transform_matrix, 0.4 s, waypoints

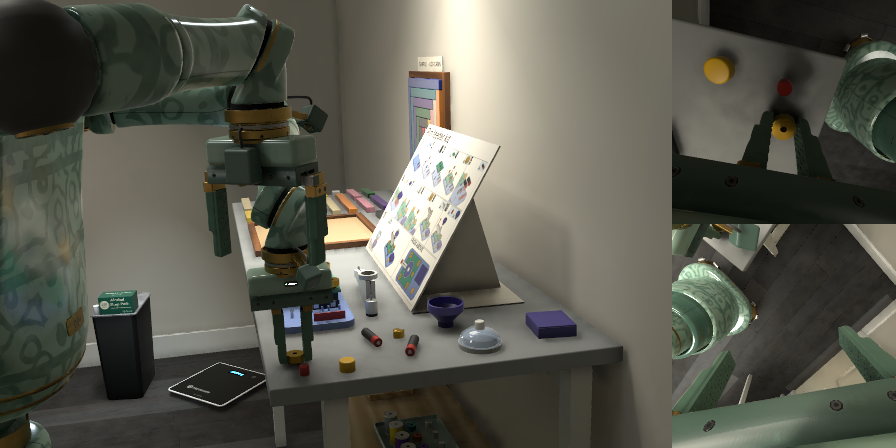R 445 -173 216, 0 0 -100, 89 -46 0, 110. L 450 11 18, 1 0 -100, -99 -16 -1, 24. Base. Camera 532 -935 414, -2 97 -22, 100 0 -5
right matrix: 0.455 0.890 -0.002 0.445 0.890 -0.455 -0.004 -0.173 -0.005 0.000 -1.000 0.216; gripper: 0.110
left matrix: 0.163 -0.987 0.007 0.450 -0.987 -0.163 0.001 0.011 0.000 -0.008 -1.000 0.018; gripper: 0.024
base: 0.000 0.000 0.000

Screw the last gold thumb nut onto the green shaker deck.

right matrix: 0.455 0.890 -0.002 0.444 0.890 -0.455 -0.005 -0.173 -0.005 0.001 -1.000 0.216
left matrix: 0.457 -0.889 0.008 0.446 -0.889 -0.457 0.004 0.038 0.000 -0.009 -1.000 0.055; gripper: 0.000
